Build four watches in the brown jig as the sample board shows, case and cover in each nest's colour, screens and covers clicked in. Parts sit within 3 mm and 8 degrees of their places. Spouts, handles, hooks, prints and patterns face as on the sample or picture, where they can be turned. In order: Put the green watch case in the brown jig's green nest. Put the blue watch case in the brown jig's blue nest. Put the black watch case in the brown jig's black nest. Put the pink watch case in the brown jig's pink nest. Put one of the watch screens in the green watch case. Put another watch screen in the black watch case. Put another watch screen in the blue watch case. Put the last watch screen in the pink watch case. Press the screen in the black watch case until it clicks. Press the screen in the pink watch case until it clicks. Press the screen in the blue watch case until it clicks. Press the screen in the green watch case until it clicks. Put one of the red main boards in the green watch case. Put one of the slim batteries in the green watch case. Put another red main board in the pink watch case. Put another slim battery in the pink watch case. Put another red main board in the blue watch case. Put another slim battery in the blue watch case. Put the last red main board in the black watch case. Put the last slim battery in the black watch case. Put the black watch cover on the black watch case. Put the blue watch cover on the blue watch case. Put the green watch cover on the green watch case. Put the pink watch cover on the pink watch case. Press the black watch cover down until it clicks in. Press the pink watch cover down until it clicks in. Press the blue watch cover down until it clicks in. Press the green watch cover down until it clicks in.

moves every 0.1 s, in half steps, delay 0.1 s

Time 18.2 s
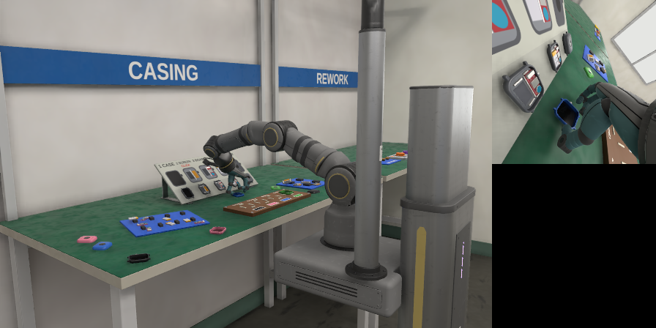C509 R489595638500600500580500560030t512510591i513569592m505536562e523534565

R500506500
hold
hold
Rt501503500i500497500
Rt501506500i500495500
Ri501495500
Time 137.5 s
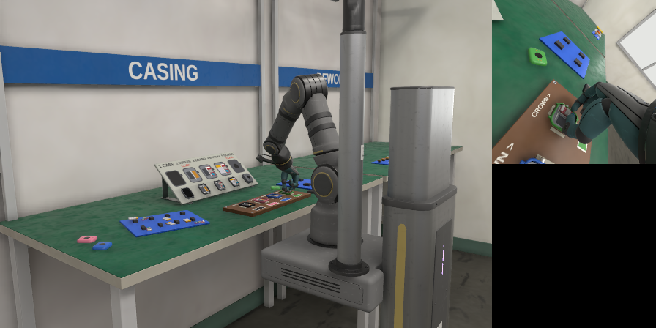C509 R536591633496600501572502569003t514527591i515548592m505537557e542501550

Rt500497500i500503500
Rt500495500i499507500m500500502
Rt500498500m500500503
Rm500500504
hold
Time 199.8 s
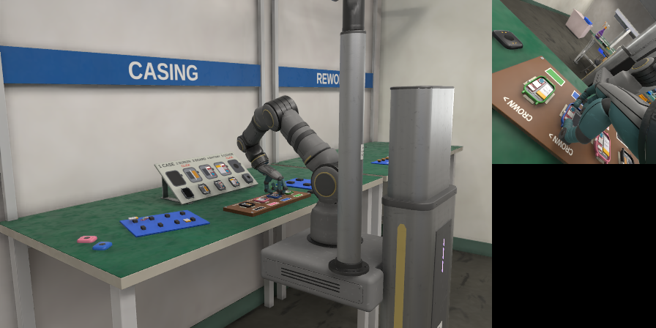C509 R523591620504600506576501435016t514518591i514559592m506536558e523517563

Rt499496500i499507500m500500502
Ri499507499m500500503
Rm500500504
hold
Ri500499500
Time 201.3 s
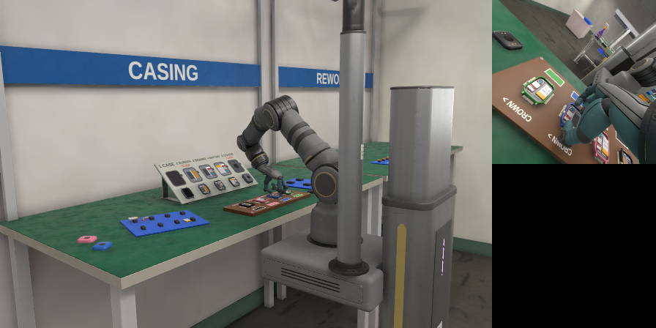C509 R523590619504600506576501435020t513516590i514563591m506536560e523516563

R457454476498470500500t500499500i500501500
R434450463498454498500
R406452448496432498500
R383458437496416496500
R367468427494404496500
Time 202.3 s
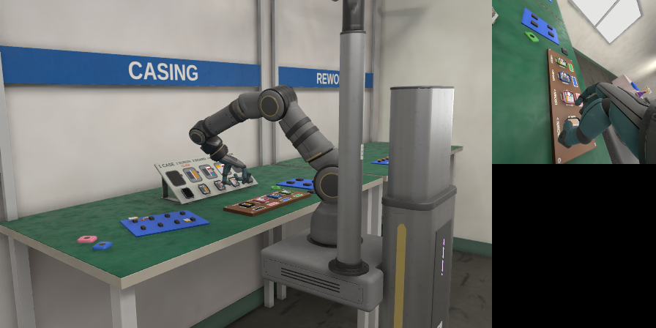C509 R483578597503600504595496530021t513516590i514563591m506536562e519509541

R359500422496398498500
R359500422496396500500
R359502422496396500500
R359502422496396500500
R357508422496398500500
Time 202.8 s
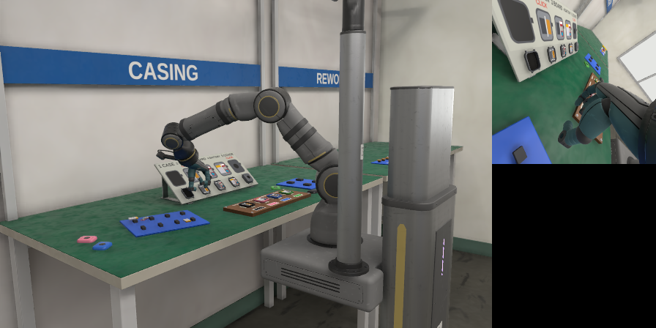C509 R454578580502600502551497586021t513516590i514563591m506536562e515511534

R359514422496398502500
R359522424496398502500
R365528427496402502500
R379530435496412502500
R400530446498426502500
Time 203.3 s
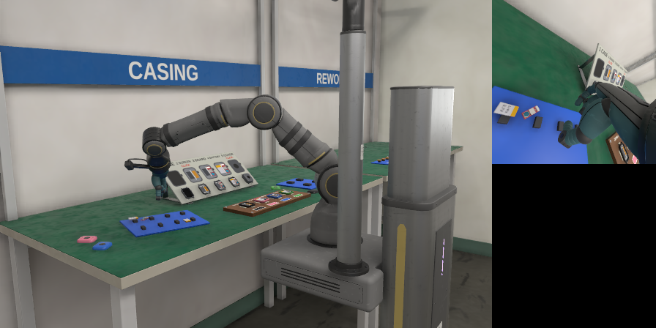C509 R429581565501600501489499599021t513516590i514563591m506536562e510515531

R428524463498446504500
R451518478498464504500
R476510491
R490504498498492502500
hold
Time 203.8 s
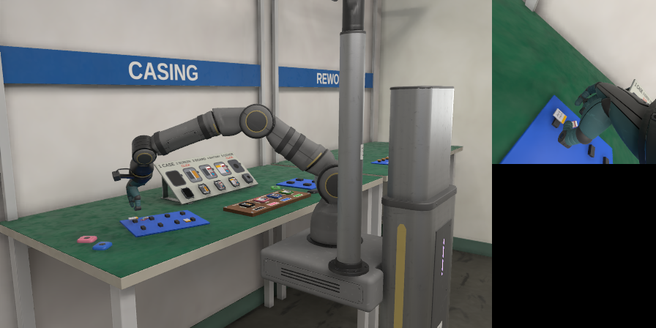C509 R413586556500600500452500588021t513516590i514563591m506536562e505520532

hold
R502498502500500500500
hold
hold
R500500502
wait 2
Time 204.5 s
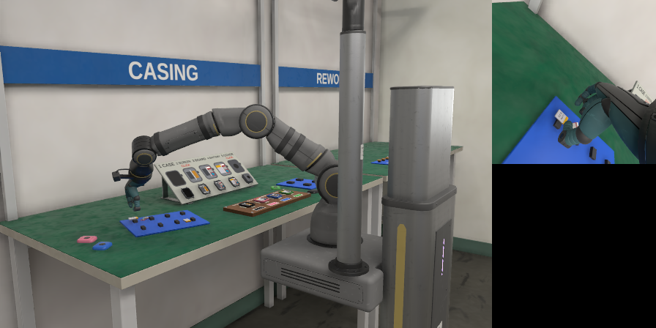C509 R413586556500600500451500587021t513516590i514563591m506536562e505520532

hold
R502498502
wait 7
R500502502t501505500i501495500
R500508502
R500512502
R502514502i500496500
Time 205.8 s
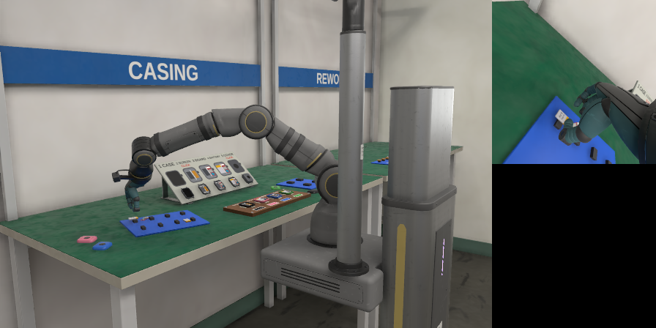C509 R413586556500600500451500587015t514520590i514559591m506536562e505521532

R502516502
R502518502t500502500
R500520500t500499500e496508508
R500520500t500501500i500498500m500500499e496508508
R500518502i500500501m500500501e496506506
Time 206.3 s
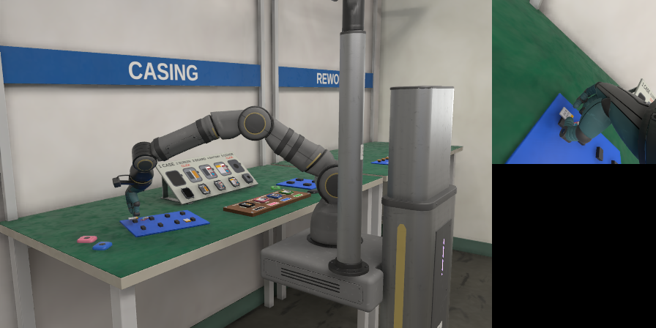C509 R413590556500600500451500587012t514521590i514556591m506536562e504521532

R502514502i500499500
R502508502t500501500i500501500
hold
hold
hold
Rt500502500i500497500
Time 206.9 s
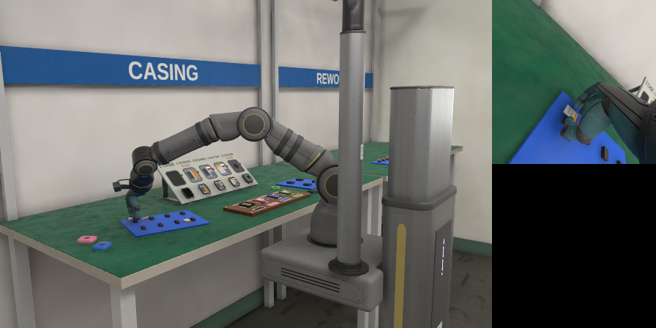C509 R413593556500600500451500587011t514523590i514556591m506536563e503522533

Rt500505500i500495500
hold
Ri500495500
Ri500495500
Rt500498499i500498499m500500499
Rt500499499m500500498
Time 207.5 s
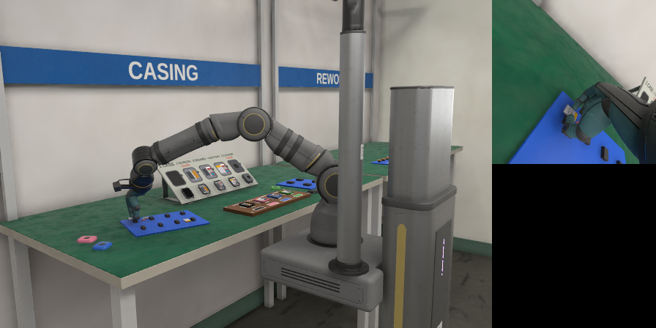C509 R413592556500600500451500587005t514526591i515551592m506536563e504522533

Rt501501499i501497499m500500497
Rt501503499i500498499
Rm500500497
hold
hold
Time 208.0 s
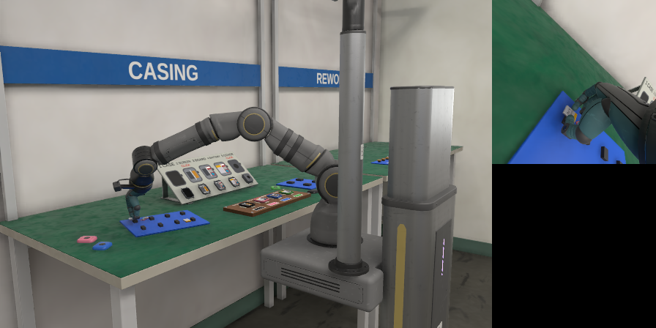C509 R413592556500600500451500587005t515526590i515550591m506536558e504522532

R500492502
R502484502
R508470506500496500500
R520458511500490500500
R543450524500478500500
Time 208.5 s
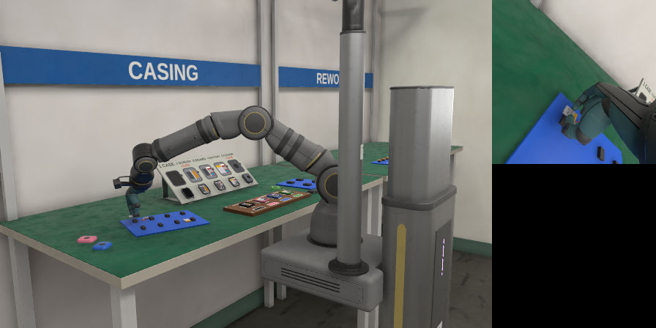C509 R414590556500600500450500587005t515526590i515550591m506536558e504521533

R566446537500466500500
R594446552498452500500
R617450563498442500500
R631462571498434498500
R635476573500432498500
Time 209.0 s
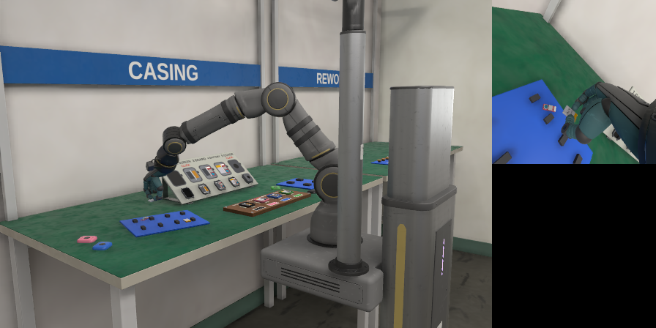C509 R432579567500600499425500566005t515526590i515550591m506536558e526504539

R629488571500434498500
R623496569500438500500
R619498569500440500500
R619500569500438500500
R623498571500434500500
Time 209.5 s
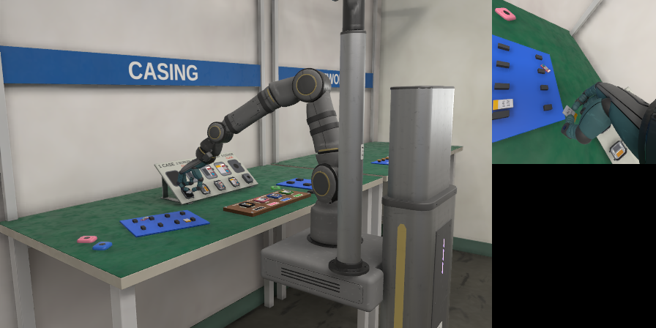C509 R455578580501600500405501531005t515526590i515550591m506536558e542498542

R631498575498430502500
R637498579498426502500
R643500580498422502500
R645508582498420502500
R649520582498420500500e546536588
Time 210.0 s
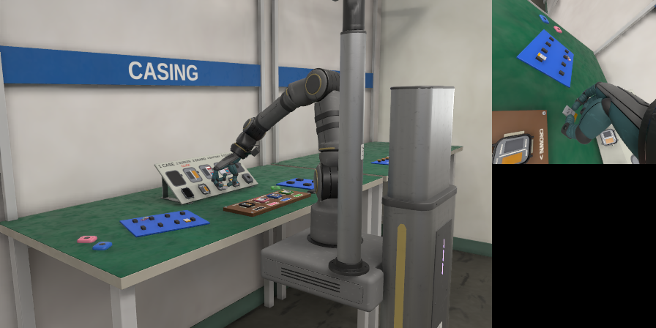C509 R482578595500600501402500482005t515526590i515550591m506536558e552498547

R647530582498422500500
R645538580498426498500
R631540571498434498500
R613540562498444498500
R584534545500458498500
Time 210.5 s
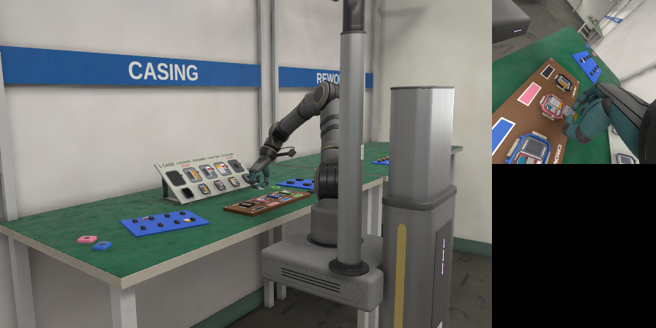C509 R510584611499600500423500436005t515526590i515550591m506536558e560506564

R557526532500470498500
R531516517
R514506509500492498500
hold
hold
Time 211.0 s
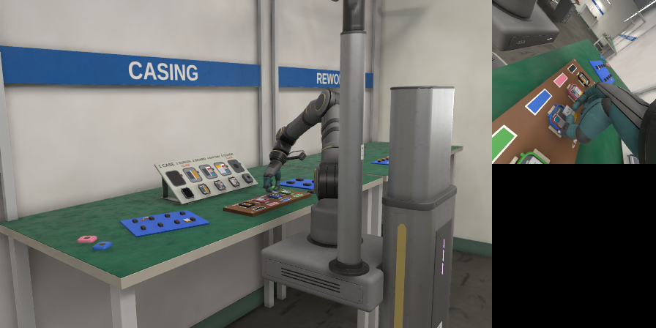C509 R520588617500600500435500424005t515526590i515550591m506536558e563513572

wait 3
R498500500
hold
hold
R498500500
hold
hold
R498506500496502496500
R498512500492504492500
R500516498492506492500
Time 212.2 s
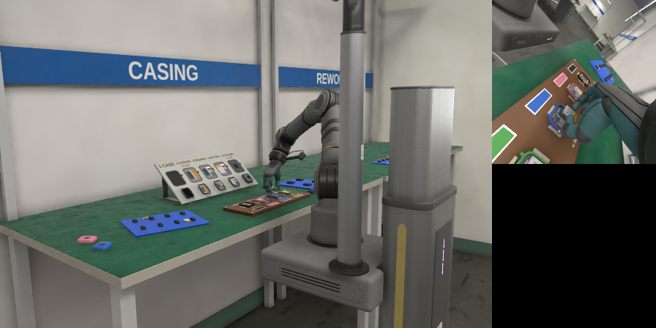C509 R519589617502600499435500424005t515526590i515550591m506536558e562513573

R500514498494504494500
R500510498
hold
hold
hold
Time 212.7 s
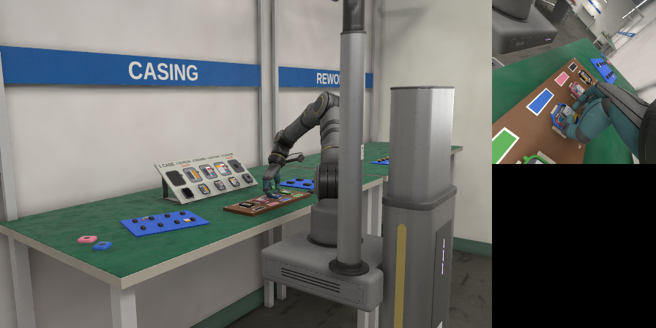C509 R519591616504600496433500425005t515526590i515550591m506536558e562515574

Rm500500499
R502500502
Rt499502499
hold
R500500500
hold
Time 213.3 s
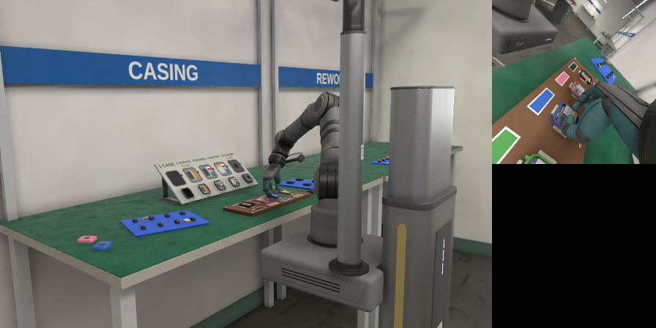C509 R520591617504600496433500425005t514526590i515550591m506536557e562515574

hold
hold
R498500500
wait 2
Rt500501500i500499500
Rt501500500i500499500
Rt500499500i500501500
